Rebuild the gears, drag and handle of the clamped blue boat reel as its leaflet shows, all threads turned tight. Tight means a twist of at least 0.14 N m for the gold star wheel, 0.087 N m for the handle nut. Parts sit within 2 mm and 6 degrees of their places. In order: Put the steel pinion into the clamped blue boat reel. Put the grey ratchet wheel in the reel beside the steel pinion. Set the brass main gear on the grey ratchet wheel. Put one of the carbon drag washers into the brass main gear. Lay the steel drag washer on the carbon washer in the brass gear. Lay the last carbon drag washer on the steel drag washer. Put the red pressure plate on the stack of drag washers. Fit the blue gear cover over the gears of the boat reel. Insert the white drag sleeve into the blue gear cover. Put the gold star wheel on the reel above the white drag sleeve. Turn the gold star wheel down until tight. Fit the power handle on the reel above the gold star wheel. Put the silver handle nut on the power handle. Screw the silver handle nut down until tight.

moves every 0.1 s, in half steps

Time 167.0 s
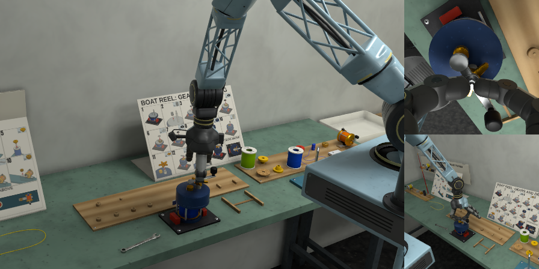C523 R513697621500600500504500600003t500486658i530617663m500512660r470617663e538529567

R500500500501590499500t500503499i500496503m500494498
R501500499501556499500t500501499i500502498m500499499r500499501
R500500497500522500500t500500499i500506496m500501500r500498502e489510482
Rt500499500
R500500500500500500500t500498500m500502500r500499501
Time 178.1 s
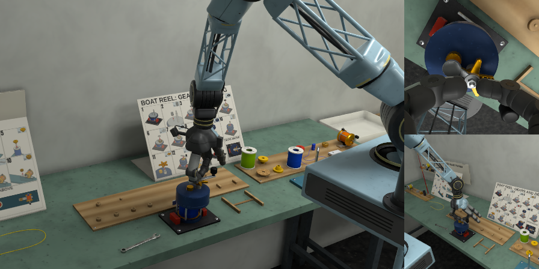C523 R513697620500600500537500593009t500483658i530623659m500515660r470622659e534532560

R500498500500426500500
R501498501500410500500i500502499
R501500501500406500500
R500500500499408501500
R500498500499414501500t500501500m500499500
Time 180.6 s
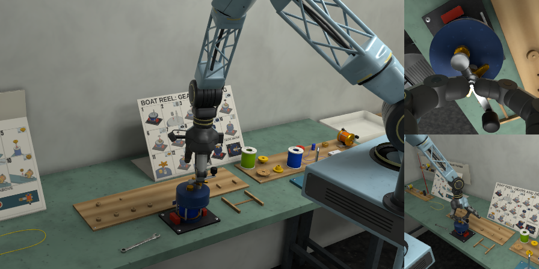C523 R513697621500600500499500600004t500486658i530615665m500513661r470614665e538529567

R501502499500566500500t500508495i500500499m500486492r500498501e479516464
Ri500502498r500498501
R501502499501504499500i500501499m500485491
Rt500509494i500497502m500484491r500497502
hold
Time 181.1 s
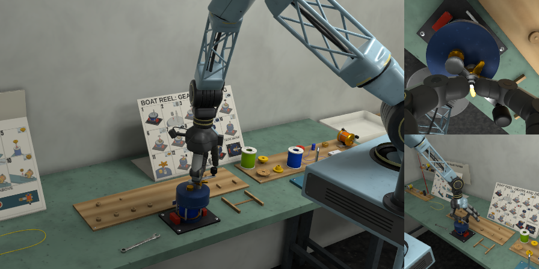C523 R513697621500600500519500598004t500486658i530615665m500513661r470612667e535531561

Rt500508495m500486492
Rt500503498i500501499m500494497r500501500
Rt500499500i500503498m500500501r500501499
Rm500501500
Rt500498500
Rm500502500
Rt500497500m500503500
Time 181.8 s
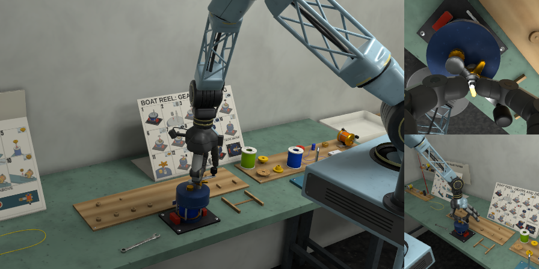C523 R513697620500600500519500598006t500485658i530615665m500514660r470611667e535531561

Rm500503500
hold
Ri500503498m500501500r500504498
hold
Rm500499500r500503498
Ri500503497r500504497
R500500500500496500500i500505496r500507495
R500500500500462500500i500506495r500507494
R500498500500422500500r500506495
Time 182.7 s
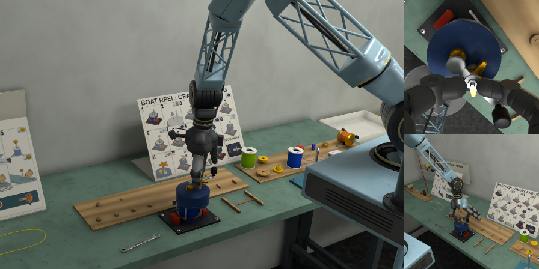C523 R513697620500600500508500600010t500482658i530623659m500516660r470621660e536531563

R501498501499400501500i500502498
R501500501499394501500
R500500500500392500500i500502498
R501500499500390500500m500499500
R500498500500416500500t500501500m500498499e521492533
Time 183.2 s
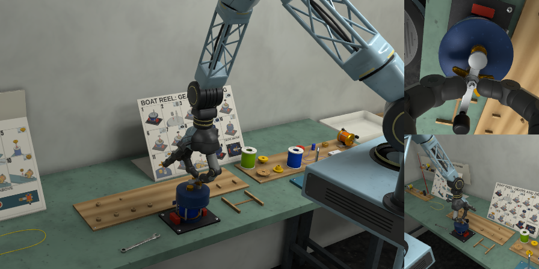C523 R513697620500600500427500569010t500482658i530622659m500516660r470624657e545526577

R501500501500460500500t500503498i500500499m500494497r500496503
Rt500509496i500498502m500487493r500494505
Rt500501500i500503497m500499500r500501499
Rm500502501
Rt500506497i500504497m500488494r500501500
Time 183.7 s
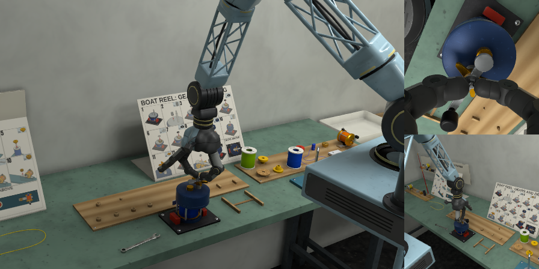C523 R513697620500600500411500546005t500485657i530620661m500513659r470623658e546525579

Rt500513492i500499500m500477485r500492506
Rt500514491i500495504m500475484r500493506
Rt500516490i500492506m500474482r500492506
R501500499i500492506m500473482r500492506
Rt500517489i500492506m500472481r500492505
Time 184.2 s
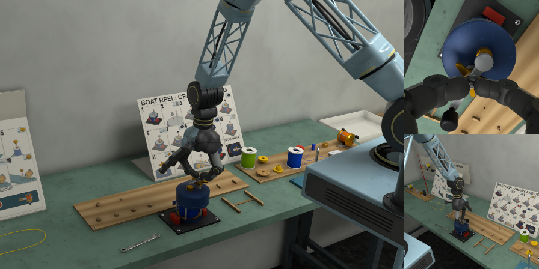C523 R513697620500600500411500546004t500486657i530614666m500513660r470614665e546525579

R501500499500502500500i500492505m500471480r500492505
R501502499500504500500t500517488i500493504m500471479r500492505
R501502499500506500500t500518488m500470478r500492505
R501502499500506500500i500494503r500492505
Rt500518487i500493503m500469477r500494503
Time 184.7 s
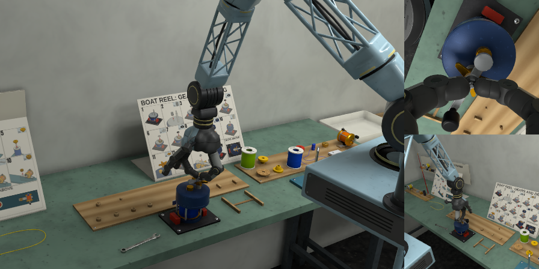C523 R513697620500600500413500548004t500486658i530605671m500513660r470603672e545525578

R501502499500504500500
R501502499500506500500t500519487i500494503m500468476r500497501
R501502499500530500500i500496502r500497501
R501502499500564500500
R501502499500562500500
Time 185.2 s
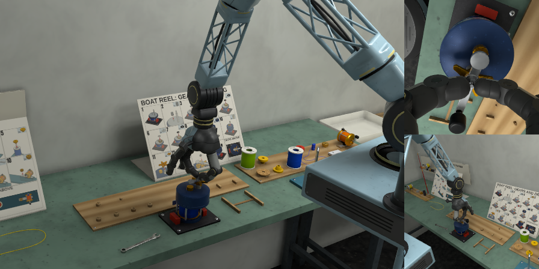C523 R513697620500600500427500568004t500486658i530596676m500513660r470596676e544526575

R501502499500532500500
hold
hold
Rt500514491m500476484r500499500
Rt500504497m500492496r500499500
Rt500499500m500500501r500501500
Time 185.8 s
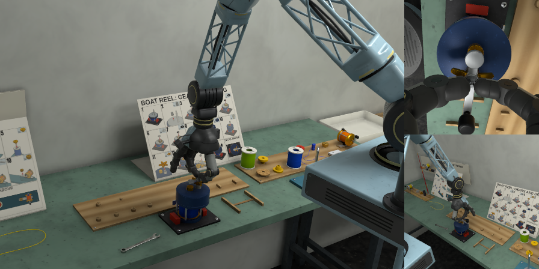C523 R513697620500600500437500578004t500486658i530596676m500513660r470595676e543526574

Rm500501500r500501500
Rt500498500
Rm500502500
R500500500t500497500m500503500
hold
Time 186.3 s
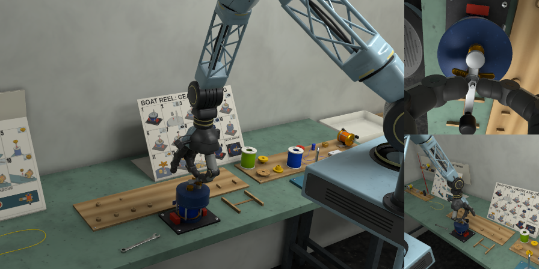C523 R513697620500600500437500578009t500484658i530596676m500516660r470596676e543526574

hold
Ri500513493m500500501r500513493
Ri500517491m500499500r500519489
Ri500517490r500522486
Ri500515489r500516489
R500500500500492500500i500513490r500511492
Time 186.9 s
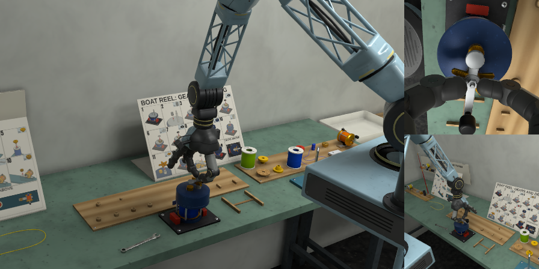C523 R513697620500600500437500578010t500483657i530612667m500516660r470615664e543526574

R500500500500456500500i500510492r500506495
R501498499500428500500t500501501i500507495m500498500r500503497e518492528
R501498499499446501500t500501499i500502499m500496498r500501499
Rt500501501i500501499m500498500r500503497
R500502500500496500500t500504500m500496500
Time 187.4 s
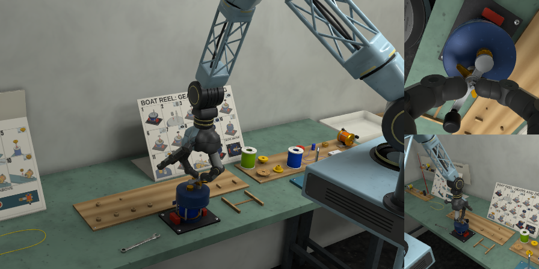C523 R513697620500600500413500549007t500483657i530624657m500514660r470621660e546525579

Rm500500501
Rt500505500m500501500
Rt500504500
Rt500504500m500501500
Rt500503497i500504497m500492496r500502498
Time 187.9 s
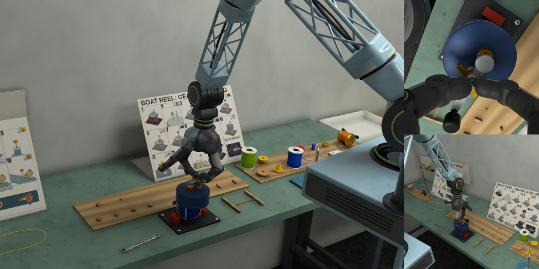C523 R513697620500600500412500548003t500488658i530620661m500514660r470621660e546525578

Rt500510492i500501499m500479488r500499501
Rt500517487i500496503m500469479r500496504
Rt500519486i500492506m500469477r500493505
Rt500520486i500492506m500468477r500492506
R501502501500502500500t500520485i500492506r500492506
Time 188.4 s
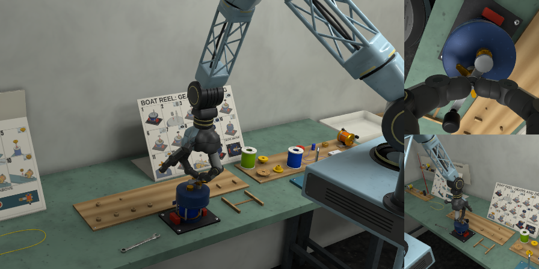C523 R513697620500600500413500548003t500487658i530616664m500513660r470615665e546525578

R500502500500504500500i500492505r500492505
R501502501500506500500i500492505r500493505
Ri500492505
R501502501500504500500i500492505r500495503
R501502501500506500500i500493504r500501499
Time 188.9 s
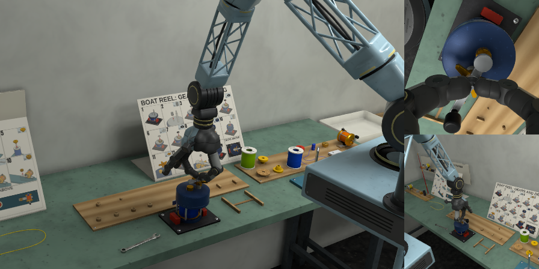C523 R513697620500600500414500552003t500487658i530603672m500513660r470605672e545525578

R501502501500506500500
R500502500500514500500r500500499
R501502501500546500500i500498501r500497502
R501502501500568500500i500498501r500495503
R503502500500550500500r500494503
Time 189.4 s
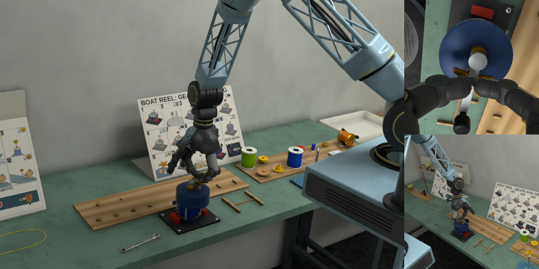C523 R513697620500600500433500574003t500487658i530598675m500513660r470604673e543526574

Rr500498501
R503502500i500499500r500498501
Rr500498501
Rt500515490m500476485r500498501
Rt500504497i500501500m500492496r500499500
Rt500499500m500500501r500501499
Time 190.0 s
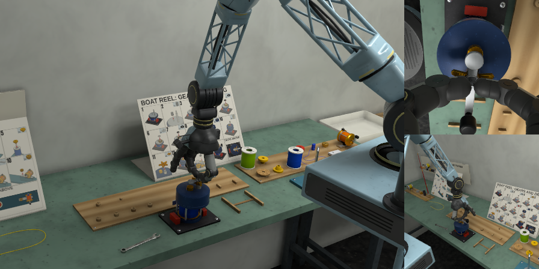C523 R513697620500600500439500579003t500487658i530597675m500513660r470599675e543526573

Rm500501500
Rt500498500
Rm500502500r500501500
Rt500496500m500504500
Rt500492500i500510494m500508500r500509495
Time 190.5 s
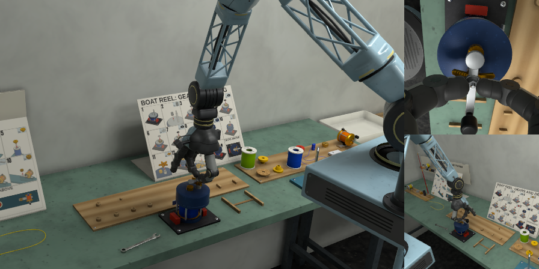C523 R513697620500600500440500580008t500484658i530598675m500516660r470601674e543526574

Rt500491500i500515491m500510500r500515490
Ri500516490m500505500r500519487
Ri500515489m500501500r500515489
Ri500513490r500510492
R500496500i500510492r500505495
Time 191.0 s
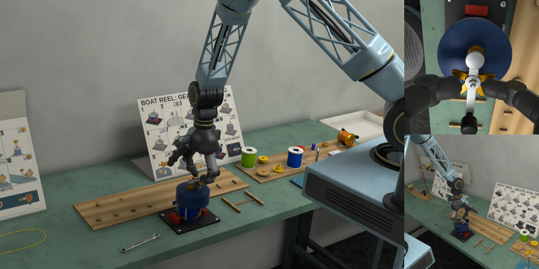C523 R513697620500600500440500580022t500477658i530621660m500522660r470622659e543526574

R500480500r500503497
R500464500r500502498
R501456499499502501500i500501499e521472484
R503452500495504506500t500498500m500502500e532466497
R504450501492504514500t500494500m500506500
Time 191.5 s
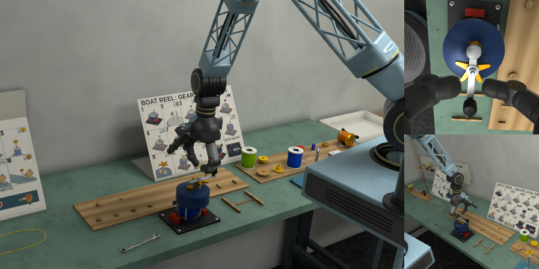C523 R513687620496600498441499581024t500475658i530624657m500523660r470624657e548520571

R508448500488506522500t500491500m500509500
R510448501485510527500m500507500e587450556
R508450500484510532500e584458554
R507452498484510532500e580464547
R508452500484510532500e574470541
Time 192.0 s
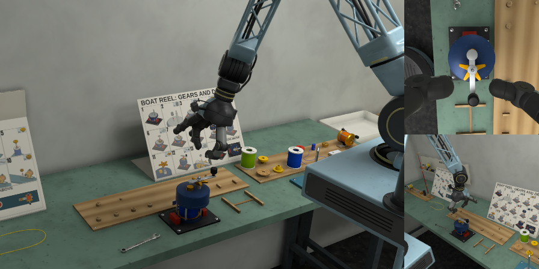C523 R514673619470595488449495586040t500467658i530624657m500530660r470624657e569508583

R510456501484510529500
R508460500485508527500
R506470500488506522500
R501480501492504514500e536494526
R500492500
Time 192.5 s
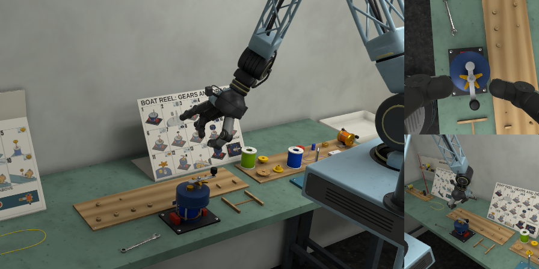C523 R515665619452586481455494589040t500467658i530624657m500530660r470624657e583503591

hold
hold
hold
hold
hold
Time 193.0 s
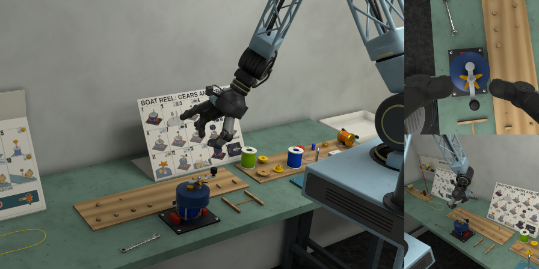C523 R515665619452586481455495589040t500467658i530624657m500530660r470624657e584503592

hold
hold
hold
hold
hold
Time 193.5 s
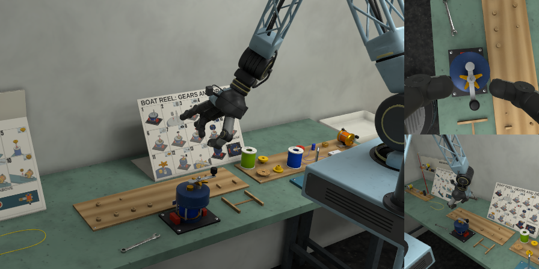C523 R515665619452586481455495589040t500467658i530624657m500530660r470624657e584503592

done
